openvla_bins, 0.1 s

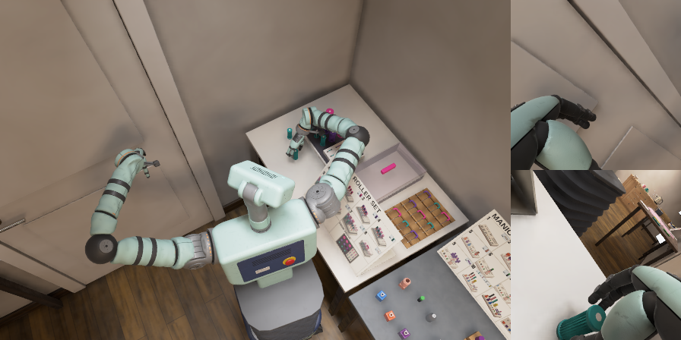R 190 -83 1829, 8 49 87, -74 61 -27, 39, tips 12 14 105, 18 65 105, 3 65 105. L -416 -20 1483, 8 49 87, 31 81 -49, 81, tips 13 10 103, 18 -89 104, 3 -90 105. Base. Camera 1617, -8 -49 -87

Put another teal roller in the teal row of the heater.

128 128 128 128 128 128 93 128 130 128 128 126 128 128 126 128 128 128 128 128 128 128 255 128 128 128 128 128 128 128 128 128 128 128 128
